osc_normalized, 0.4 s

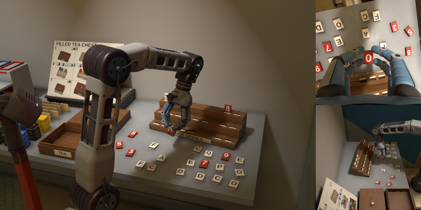R 676 -149 896, -29 21 -93, 25 96 14, 15, tips 18 -16 146, 18 15 146, -18 20 147, -18 -21 147. Base. Camera -333 -499 1510, 83 34 -44, 35 -94 -6

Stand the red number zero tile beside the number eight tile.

[0.361, -0.513, 0.187, -0.144, -0.595, -0.052, 0.76, 0.000, 0.000, 0.000, 0.000, 0.000, 0.000, 0.000, 0.000, 0.000, 0.000, 0.000, 0.000, 0.000, 0.000, 0.000]
